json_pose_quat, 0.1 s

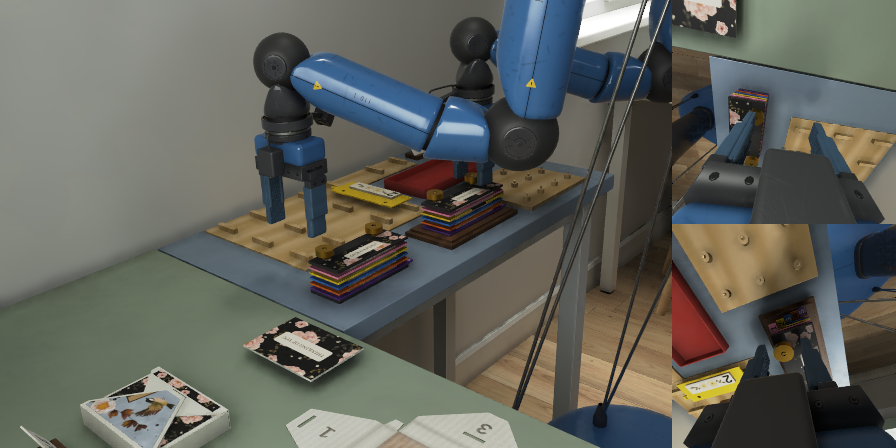R 328 29 74, 0 0 -100, -99 16 0, 45. L 370 401 100, 0 0 -100, 100 0 0, 75. Base. Camera -392 1066 504, 66 -65 -38, -71 -70 -6
{"right": {"position": [0.328, 0.029, 0.074], "rotation": [0.001, 0.649, -0.761, -0.002], "gripper": 0.045}, "left": {"position": [0.370, 0.401, 0.100], "rotation": [0.001, -0.708, -0.706, 0.001], "gripper": 0.075}, "base": [0.000, 0.000, 0.000]}

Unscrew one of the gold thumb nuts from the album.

{"right": {"position": [0.329, 0.028, 0.071], "gripper": 0.005}}
